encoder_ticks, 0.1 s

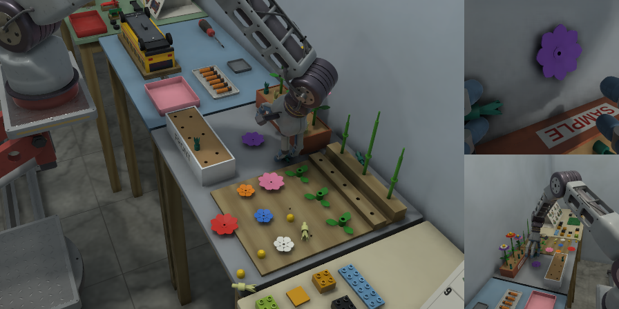R joints 43 57 79 24 68 -147, 768 -332 43, 0 51 -86, 1 86 51, 100, tips 19 -58 147, 18 58 147, -18 58 147, -18 -58 146. Torso joints 408. Base. Camera 282 -1105 734, 33 69 -64, 90 -43 0
2542,2700,2945,2316,2818,380,100,19,-58,147,18,58,147,-18,58,147,-18,-58,146,408,0,0,2048

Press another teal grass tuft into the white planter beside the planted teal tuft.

2536,2711,2927,2317,2821,386,100,18,-58,147,18,58,147,-18,58,147,-18,-58,146,408,0,0,2048
